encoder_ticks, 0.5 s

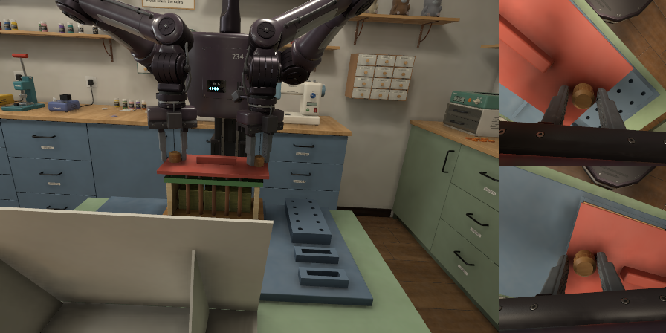R joints 121 29 -115 111 -72 21 147, 441 -103 181, 1 0 -100, -39 92 0, 37. L joints 134 24 -131 113 -56 29 -148, 441 108 184, 0 0 -100, -61 79 0, 37. Torso joints 724. Base. Camera 1146 89 409, -94 0 -33, -2 100 5
3423,2377,739,3310,1232,2288,3719,37,3569,2316,562,3334,1411,2375,361,37,724,0,0,2048

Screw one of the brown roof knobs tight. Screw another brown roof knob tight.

3482,2353,668,3320,1304,2322,3079,37,3505,2352,639,3320,1324,2344,993,37,724,0,0,2048
